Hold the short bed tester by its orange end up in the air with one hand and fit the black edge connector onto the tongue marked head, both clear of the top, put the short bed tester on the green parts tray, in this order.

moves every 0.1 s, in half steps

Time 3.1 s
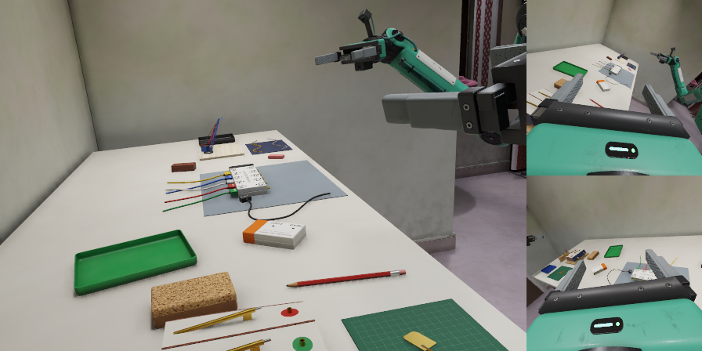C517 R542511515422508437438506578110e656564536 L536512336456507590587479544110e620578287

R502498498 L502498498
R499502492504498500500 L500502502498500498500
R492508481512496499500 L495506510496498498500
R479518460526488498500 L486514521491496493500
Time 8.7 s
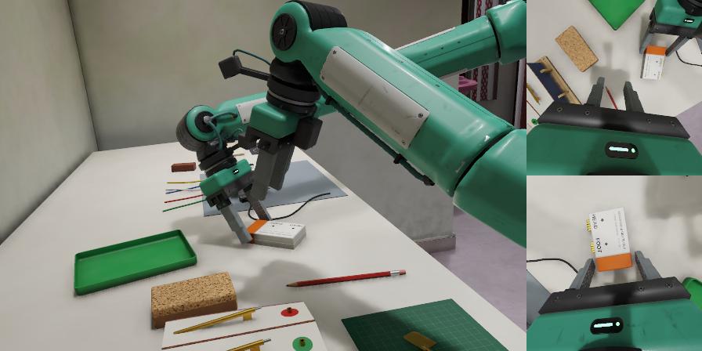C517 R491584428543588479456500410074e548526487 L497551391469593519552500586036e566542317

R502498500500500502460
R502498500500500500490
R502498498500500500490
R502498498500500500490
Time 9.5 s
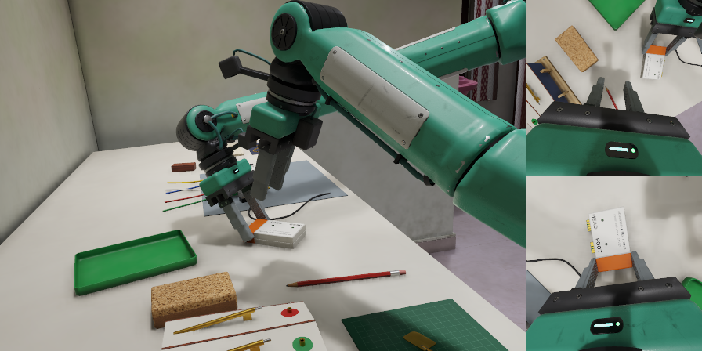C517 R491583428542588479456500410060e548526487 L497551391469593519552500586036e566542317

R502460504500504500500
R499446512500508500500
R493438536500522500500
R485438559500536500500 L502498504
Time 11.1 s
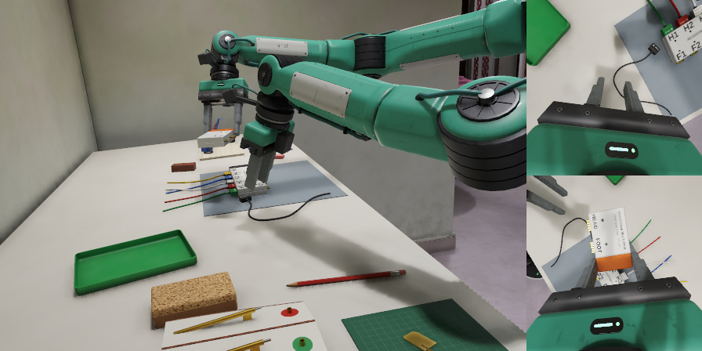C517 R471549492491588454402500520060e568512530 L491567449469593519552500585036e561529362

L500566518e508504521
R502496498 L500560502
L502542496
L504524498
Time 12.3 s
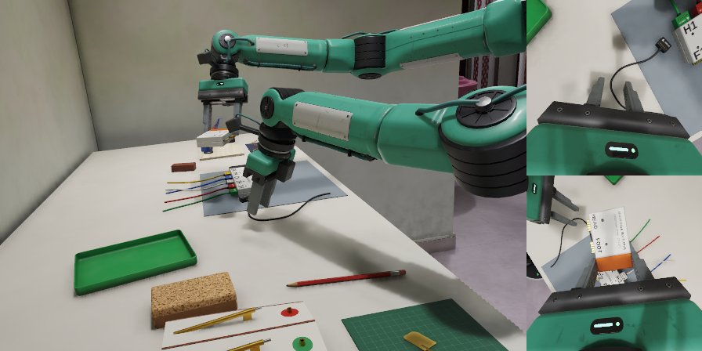C517 R471549492491588454402500521060e568511530 L490579450468593519552500585036e563532364

hold
hold
L502498498500500500490
hold
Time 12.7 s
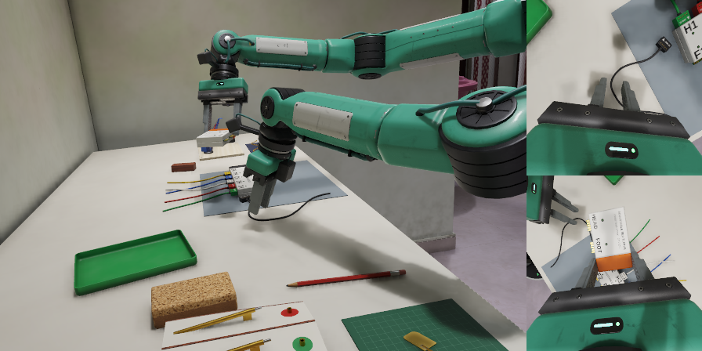C517 R471549492491588454402500521060e568511530 L490579450468593519552500585026e563532364

L500500496
L500504496
L500508496
R502496496 L500510496
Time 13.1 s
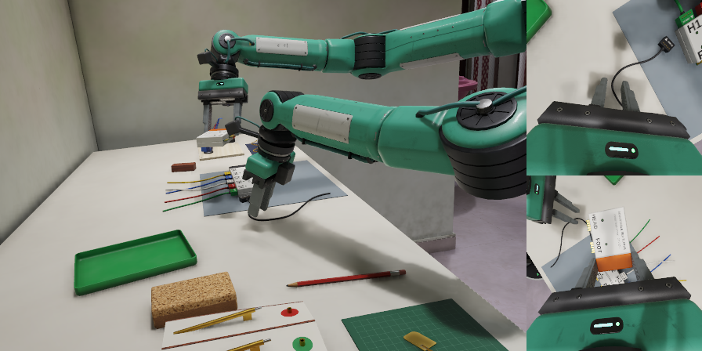C517 R471549492491588454402500521060e568511530 L490581450468593519552500586026e563532364

L500508496
L502508496
L502508496
L502510496
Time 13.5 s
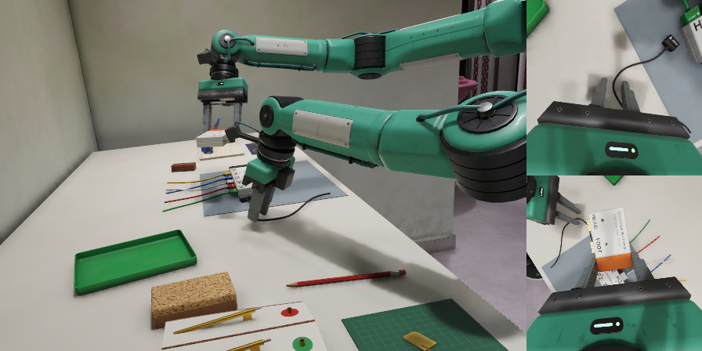C517 R471549492491588454402500521060e568511530 L490583449468593519552500585026e563533364

L504510496
L504510498
L504508498
L502498498
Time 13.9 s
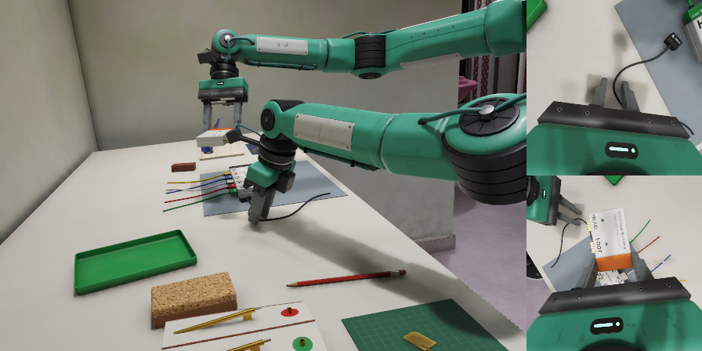C517 R471549492490588454402500521060e568511530 L490584449468593519552500585026e564534364

hold
hold
hold
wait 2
L502498498500500500474
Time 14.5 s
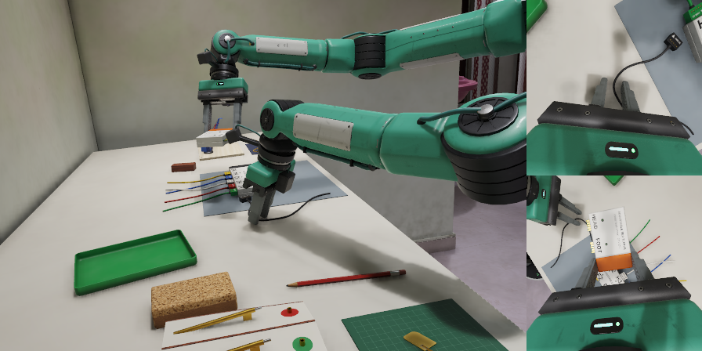C517 R471549492491588454402500521060e568511530 L490584449468593519552500585026e563534364

hold
hold
hold
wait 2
L504492498
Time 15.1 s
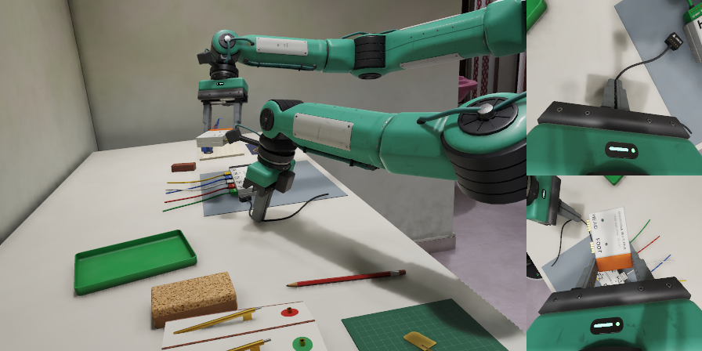C517 R471549492491588454402500521060e568511530 L490584449468593519552500585002e563534364

L504488494
L507488485
L511490471
L518494451
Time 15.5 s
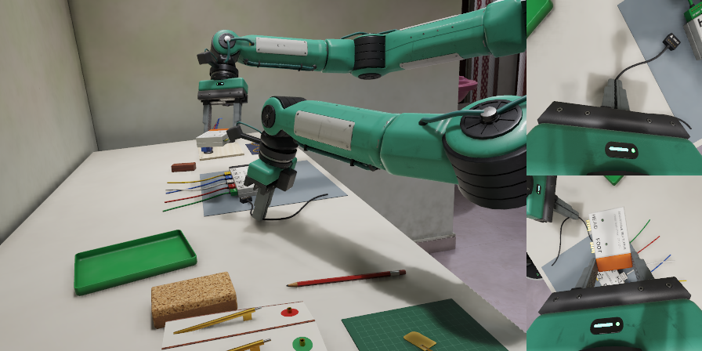C517 R471549492491588454402500521060e568511530 L491582447468593519552500586002e563534360

L523496438
L526498426
L527498422
L529500420
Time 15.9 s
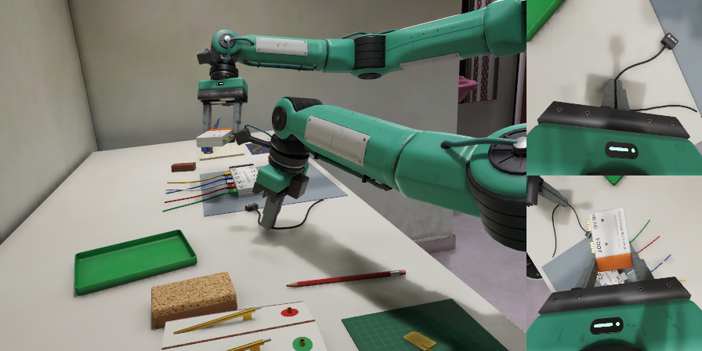C517 R471549492491588454402500521060e568511530 L495582433468593519552500585002e562539343

L529498422
L527498422500500500500
L527498422e518520427
L527502424
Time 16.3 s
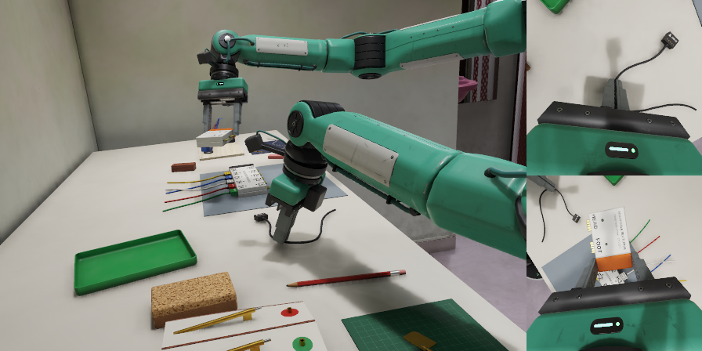C517 R471549492491588454402500521060e568511530 L501582417468593519552500586002e565543325

L524502432
L519504445
L513502463
L508500481
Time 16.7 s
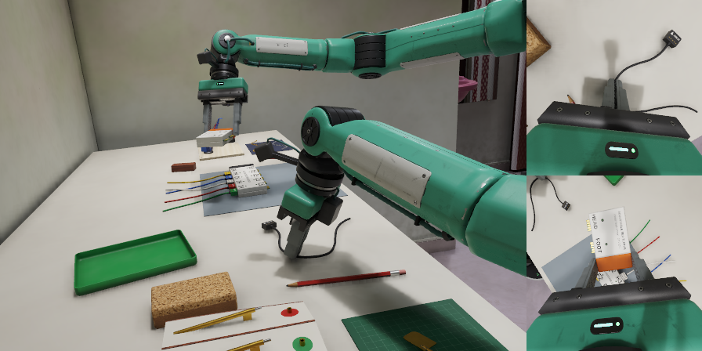C517 R471549492491588454402500521060e568511530 L505583405468593519552500586002e568545314

L505498492500500500540
L502498496500500500540
L502498498500500500538
hold
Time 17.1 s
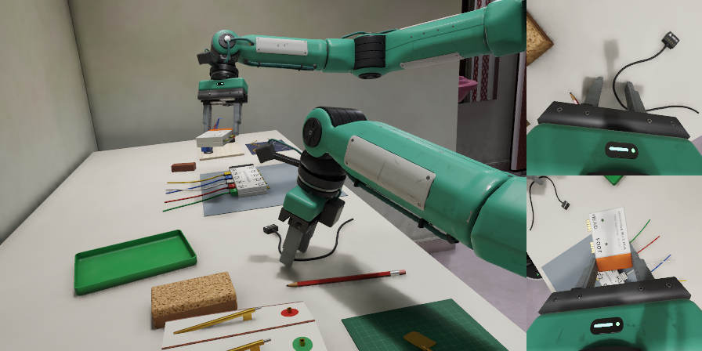C517 R471549492491588454402500521060e568511530 L505583404468593519552500586046e569545313

hold
L502498498
L502494498
L502480498
L502466502500502500500
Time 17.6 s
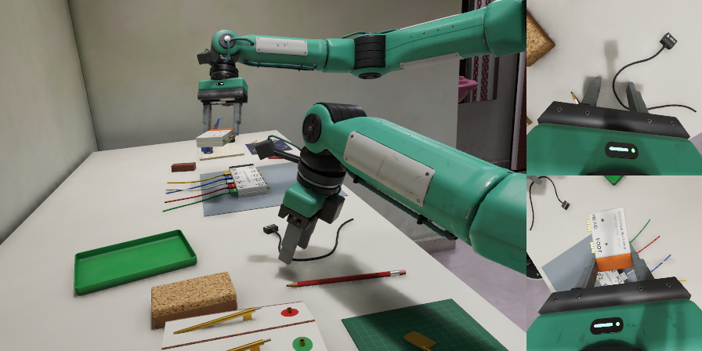C517 R471549492491588454402500521060e568511530 L505581404468593519552500585046e568545313

L499466516500508500500
L493476534500516500500
L487490557498530500500
L481500577498540498500
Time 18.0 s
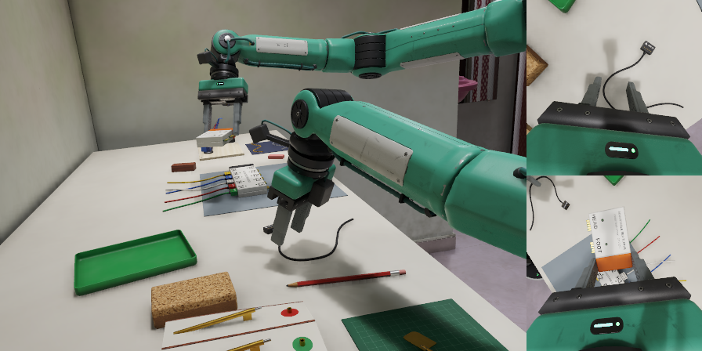C517 R471549492490588454402500521060e568511530 L503577413472593523565501576046e565541319

L478504592498546498500
L478504594496546498500
L483500583498542498500
L487500561500532498500
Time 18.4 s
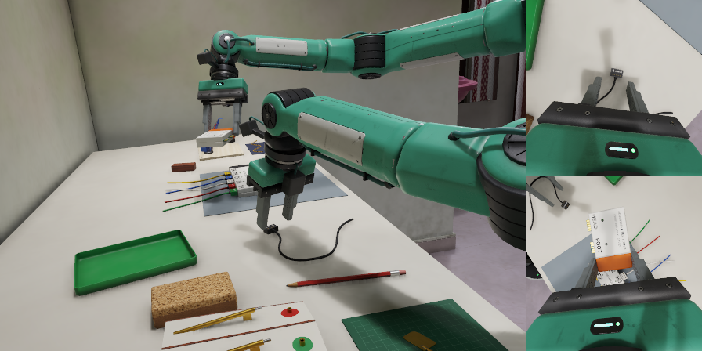C517 R471549492491588454402500521060e568511530 L498578432483594528585500553046e561535337

L493500536500520500500
L498498518500510500500
hold
hold
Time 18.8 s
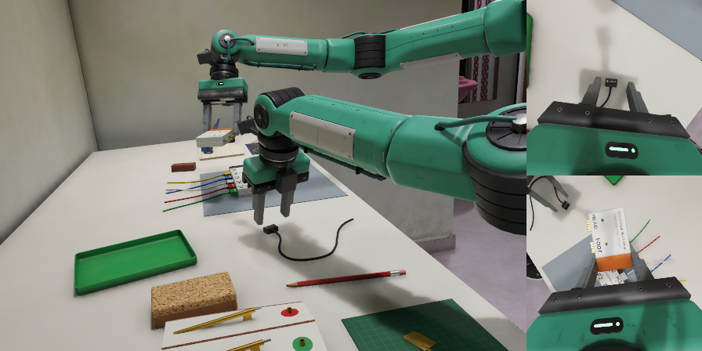C517 R471549492491588454402500521060e568511530 L497579435485594529588499547046e560533343

hold
L500500498500500500492
L500502496
L502502496500498502500
L503506494500496502500
